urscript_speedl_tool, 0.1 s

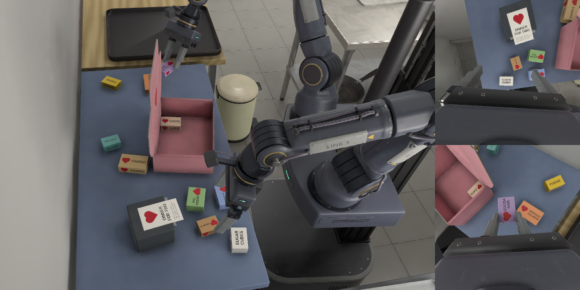R -92 802 1080, -34 82 -46, -77 4 63, 37. L 62 753 504, -34 94 1, 2 0 100, 110. Base. Camera 926, 5 74 67, 100 -7 0

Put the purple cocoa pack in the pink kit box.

speedl(in_tool([-0.078, -0.131, -0.054, -0.34, -0.16, 0.59]), a=5) # right
rq_move(175) # right
speedl(in_tool([0.000, 0.000, 0.000, 0.00, 0.00, 0.00]), a=5) # left
rq_move(0) # left
set_base([0.000, 0.000, 0.00])
